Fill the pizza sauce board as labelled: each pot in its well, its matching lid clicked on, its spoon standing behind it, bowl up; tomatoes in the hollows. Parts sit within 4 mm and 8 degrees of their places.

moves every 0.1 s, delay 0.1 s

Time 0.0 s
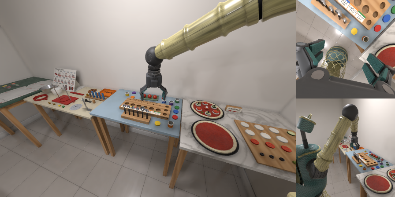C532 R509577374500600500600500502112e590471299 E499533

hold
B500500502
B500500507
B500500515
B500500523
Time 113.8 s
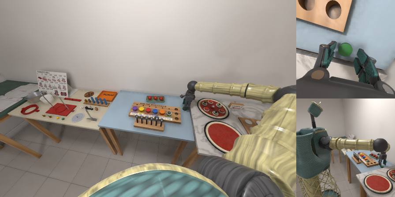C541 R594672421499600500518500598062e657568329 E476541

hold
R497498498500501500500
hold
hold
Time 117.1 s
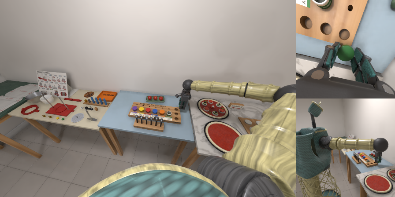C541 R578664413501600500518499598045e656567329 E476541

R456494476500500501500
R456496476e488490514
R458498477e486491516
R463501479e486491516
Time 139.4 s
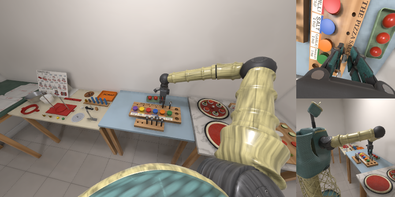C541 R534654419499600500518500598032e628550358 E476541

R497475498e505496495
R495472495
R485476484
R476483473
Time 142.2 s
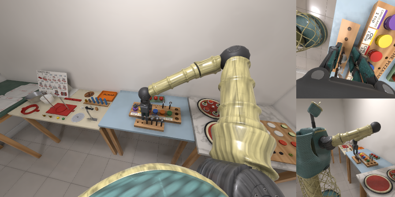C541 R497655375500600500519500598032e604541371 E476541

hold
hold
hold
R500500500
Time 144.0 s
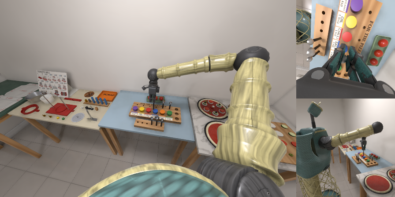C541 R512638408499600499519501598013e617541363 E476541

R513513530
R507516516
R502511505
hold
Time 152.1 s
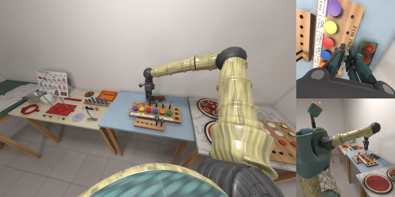C541 R503646425499600500518500598013e602543372 E476541

R500509499
R499510499
R499511500
R499512500e498508503
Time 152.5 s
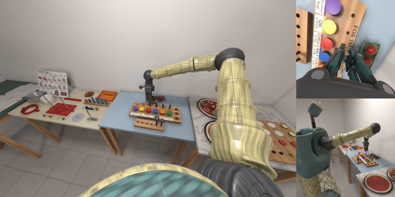C541 R503650425499600500518500598013e601544373 E476541

R500509499
R500506499
hold
hold
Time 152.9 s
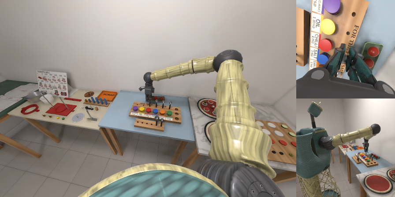C541 R503654425499600500518500598013e600547374 E476541

R500499499500500500519
R500497499
R500492500
R499485500
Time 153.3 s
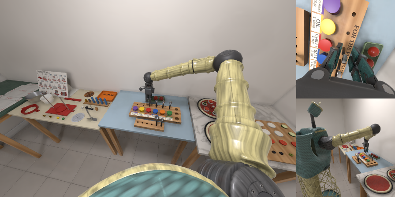C541 R503654425499600500518500598032e601546373 E476541

R499477498
R501472494500500500508e507490494
R504475482e516491490
R508481469e520492488
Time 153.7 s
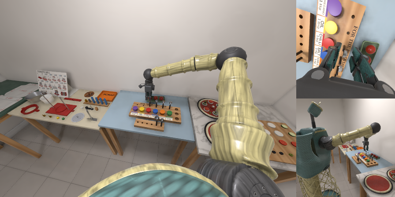C541 R503645424499600500518500598040e603542372 E476541

R510488459e523494486
R511494454e524497486
R511498451e524499486
R511498451499501499500e524500486
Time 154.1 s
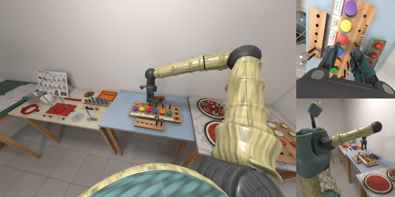C541 R507640410499600501518500598040e613540366 E476541

R512499451e522501486
R512498451e521502486
R511500452e520503487
R510501456e517504489
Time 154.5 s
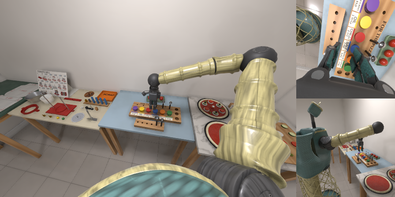C541 R513639387500600501519499598040e623540359 E476541

R507505468
R504508480
R502507491
hold
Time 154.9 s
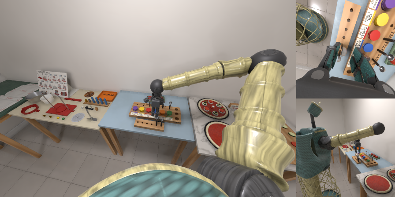C541 R516641373500600500519500598040e628542356 E476541

hold
hold
R499507499
R500515499
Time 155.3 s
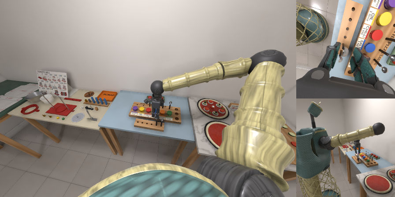C541 R516642372500600500519500598040e628542356 E476541

R500522500
R500525500e495510507
R500522499e497511506
R500516499
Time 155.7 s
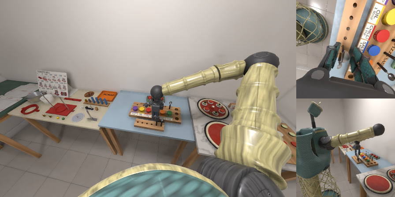C541 R516651372500600500519500598040e626544359 E476541

R500509500
R500504500
R499501499
R499500499501500500467
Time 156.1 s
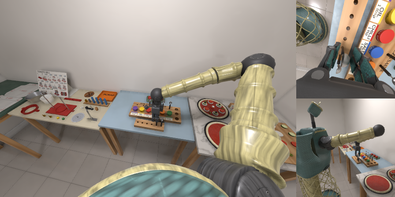C541 R517655372500600500519500598040e625547360 E476541

hold
hold
hold
hold
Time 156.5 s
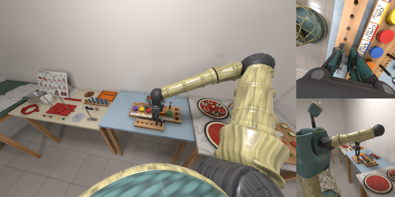C541 R516655372500600500519500598018e625546360 E476541

hold
hold
hold
R500489500
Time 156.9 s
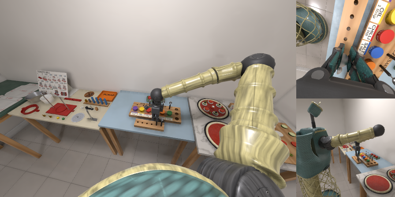C541 R516655372500600500519500598018e625546360 E476541

R499478501
R496470506
R492468514500500500500e499489497
R485474528e488489505
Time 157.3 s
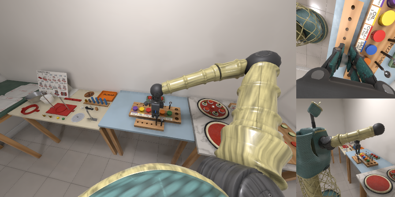C541 R515645374500600501519499598018e626543358 E476541

R479482540e476490513
R475491547e469490517
R474496548e467493518
R475497548e467496518
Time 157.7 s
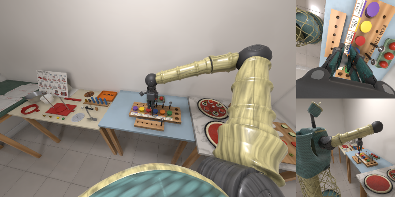C541 R507639391500600499519501598018e617538362 E476541

R475498548e467497517
R475500548501499500500e466501517
R475501548e466502516
R476503547e465505516
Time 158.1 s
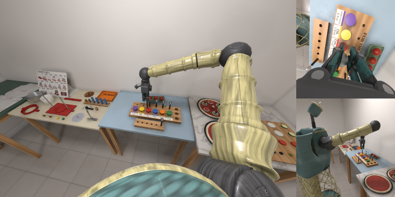C541 R496638412500600499518501598018e602538370 E476541

R478507543e467508515
R484513530
R492517515
R498511505
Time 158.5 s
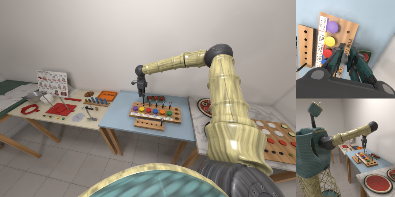C541 R487642427500600499518501598018e589541376 E476541

R500504501
hold
hold
R500504499
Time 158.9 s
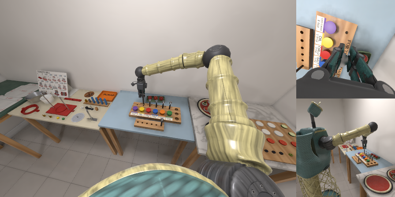C541 R487644429500600500518500598018e587542377 E476541

R501508498
R501509498
R500508499
R499509500
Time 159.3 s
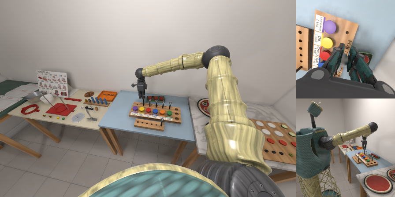C541 R487648428500600500518500598018e586543378 E476541

R499510500e500508502
R500512499
R500513499
R500509500
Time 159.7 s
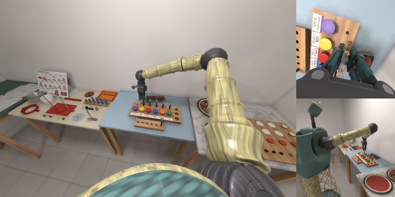C541 R487652428500600500518500598018e586546378 E476541

R499505500
hold
R500501499
hold
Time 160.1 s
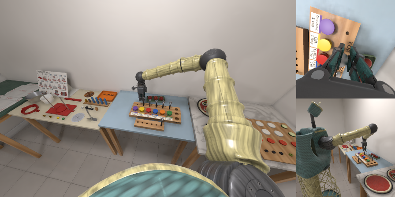C541 R487655428500600500518500598018e585547379 E476541

hold
R499499500500500500520
R499497500
R500493499
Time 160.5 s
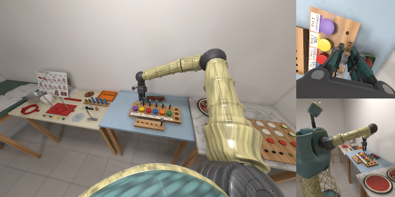C541 R487654428500600500518500598030e585547379 E476541

R500487499
R500478500
R500471499e507489495
R503471494e511490494
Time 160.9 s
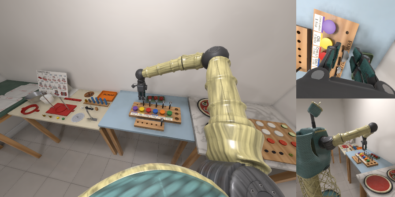C541 R487647428500600500518500598038e586544378 E476541

R507475488500500500494e515489492
R515483477e523490489
R522491465e531493486
R526498459e536496484
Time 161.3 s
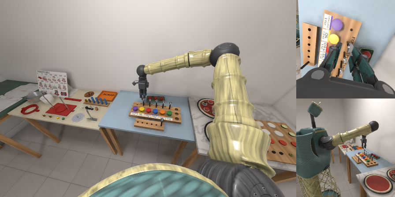C541 R492639421500600500518500598032e593539374 E476541

R527501457e537498483
R528503457e536502483
R527503457e536504482
R528503457e535505481
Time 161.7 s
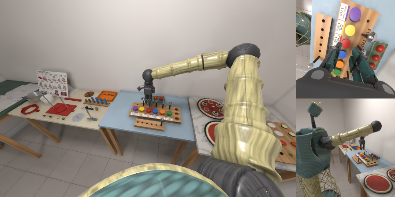C541 R504639403500600501518499598032e609538367 E476541

R528503457e536507480
R527503456e536508479
R527504457e536510478
R526504459e534512478
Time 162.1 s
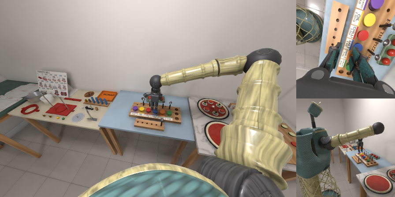C541 R516640384499600501518499598032e625541358 E476541

R524505462e529515480
R518508471499501499500
R511510482
R504507492
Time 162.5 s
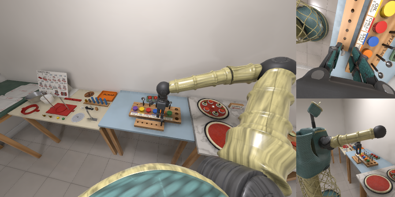C541 R525643370500600501519500598032e637547350 E476541

R500503498500500500500
hold
hold
R501510501500499500500
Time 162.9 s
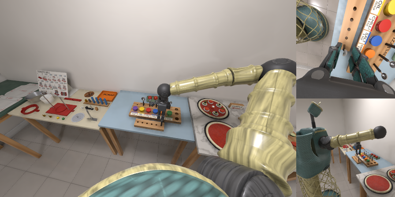C541 R526644369500600501519500598032e639548349 E476541

R501520502
R500524502499499500500
R500522501
R499513500
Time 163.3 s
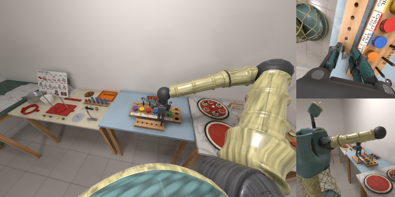C541 R526652370500600500518501598032e637549351 E476541

R500505499
hold
hold
R499500500500500500475
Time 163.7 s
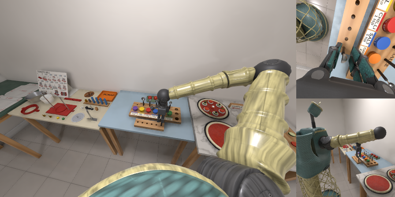C541 R527655370500600500518500598032e636550352 E476541

Re501503500
hold
hold
hold
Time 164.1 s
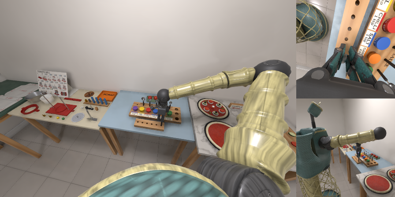C541 R526655370500600500518500598013e636551352 E476541

hold
R499490500
R499480500
R496471504
R491469509
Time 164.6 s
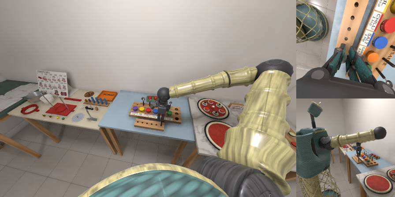C541 R526651370499600500518500598013e637549351 E476541

R480473521e482483511
R471481531e468483521
R466489537e461482525
R465495538e460485524
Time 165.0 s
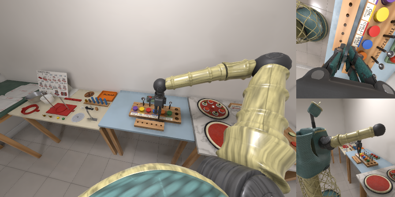C541 R519640378500600499518501598013e630543355 E476541

R466498538501500500500e460490523
R466499538e460493522
R465499539e460495521
R465500539e461496519
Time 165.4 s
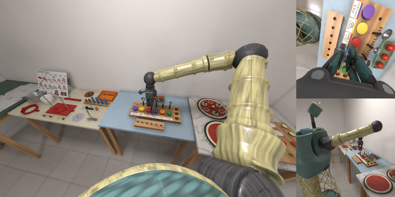C541 R504638395501600499518501598013e612537365 E476541

R465500538e460499518
R465499538e460502517
R466500539e460504516
R466501539e460504514
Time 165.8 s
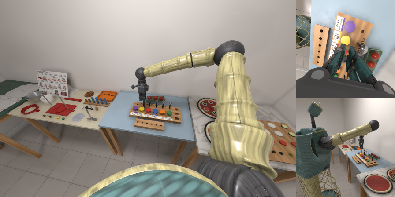C541 R489638411500600499518501598013e594537373 E476541

R468504537e461507513
R471509533e464511512
R480513523
R490516513
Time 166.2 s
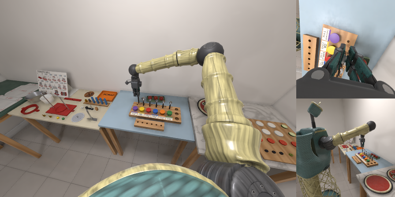C541 R475640427500600499518501598013e577540379 E476541

R498511505
R500503501
hold
hold
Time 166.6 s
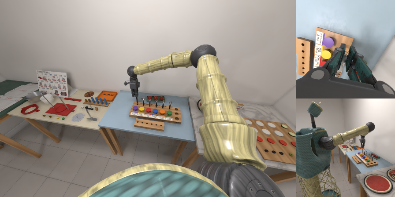C541 R472644430500600500518500598013e572542381 E476541

R500504499
R499509499
R499510499
R499509500
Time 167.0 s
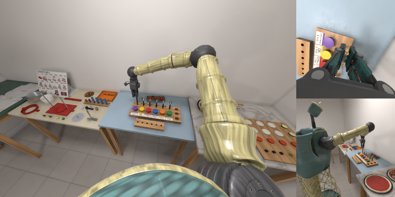C541 R472646430500600500518500598013e572543381 E476541

R500509500
R500510499e500508502
R500511499
R500512500
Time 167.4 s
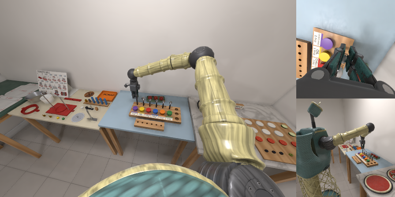C541 R472650430500600500518500598013e571545382 E476541

R500510500
R500506499
R500502499
hold
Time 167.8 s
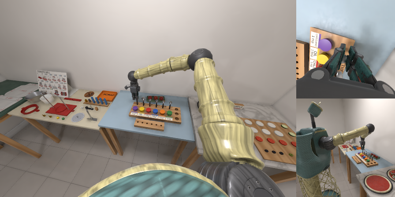C541 R472654430500600500518500598013e571547382 E476541

hold
R500499500500500500519
R500497500
R500491500
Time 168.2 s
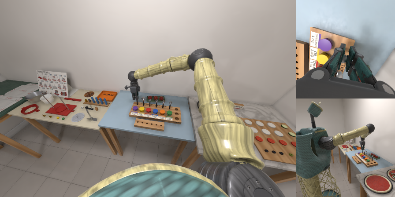C541 R472654430500600500518500598019e571547382 E476541

R500484499
R500474500500501500500e505490497
R503468503500502500525e508489496
R513471510500504500500e512489495
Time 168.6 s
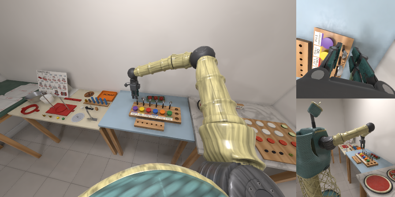C541 R472646431500600500519500598035e572544381 E476541

R523479517500505500500e516493495
R533490524500506500500e520500496
R538500528500506500500e521506497
R541509530500506500500e519510498
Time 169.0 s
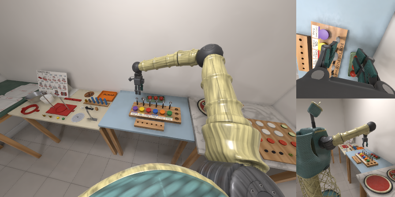C541 R483639439500600500526500596057e579542379 E476541

R539514529500506500500e517511498
R537520527500507499500e514514499
R533526524501507499500e509515501
R526534519501506500500e505519503
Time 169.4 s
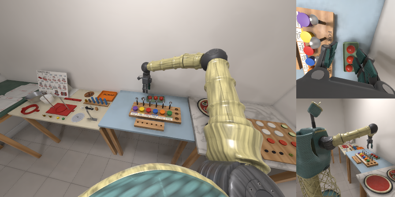C541 R500646451500600500536501593057e586547379 E476541

R518538513501505500500e501520504
R510533507501504500500e498516504
R503523503501503500500e497511503
R500511500
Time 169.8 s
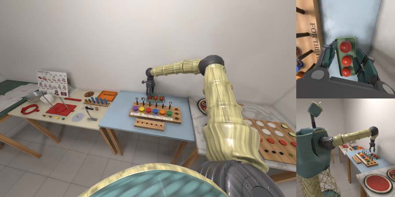C541 R507661456500600500542500591057e587554380 E476541

R500502499500501499500
R500499499
R499499499500500500500
R499501499
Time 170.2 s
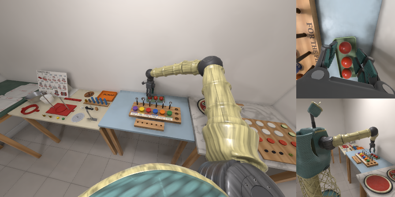C541 R507662457500600500543500590057e586556381 E476541

R499510499
R499520498
R499525498
R499523500
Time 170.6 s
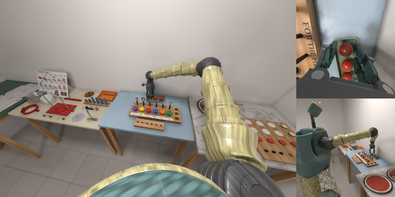C541 R506668456500600500543500590057e585558381 E476541

R500514500e498510502
hold
R499499499
R499499499
